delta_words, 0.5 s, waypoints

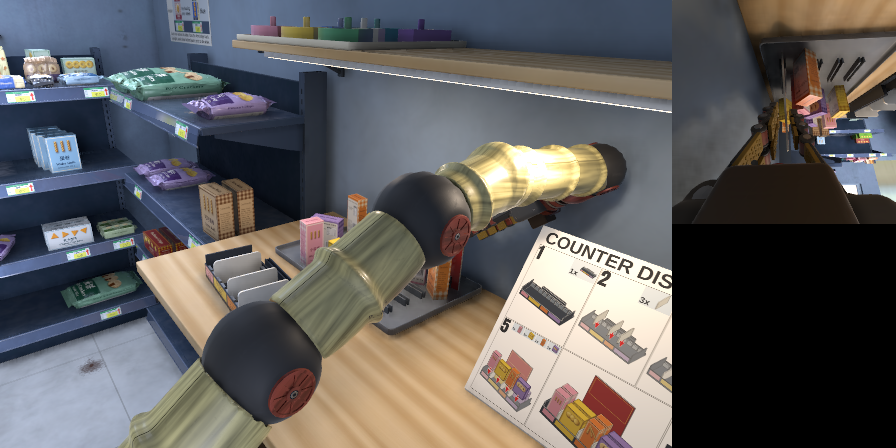R 307 395 911, -44 66 61, -80 1 -60, 17. Base. Camera 565, 1 39 92, 100 -2 0

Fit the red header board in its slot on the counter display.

R left 30 down 44 away 38 tipaway 0 B500500500
